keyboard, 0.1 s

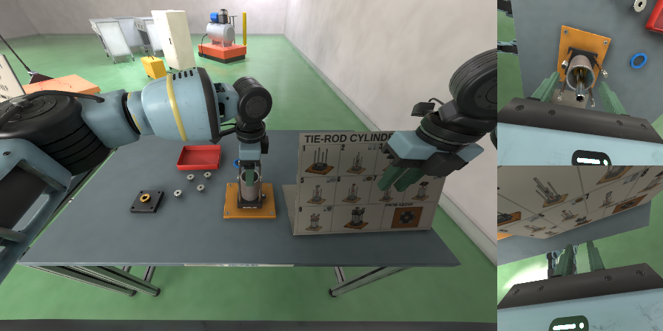R 311 283 224, -1 100 0, 100 1 -7, 26. L 3 349 327, 0 100 0, 0 0 100, 75. Base. Head 0 45. Camera 502, 0 71 71, 100 0 0

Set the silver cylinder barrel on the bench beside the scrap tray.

L> f8
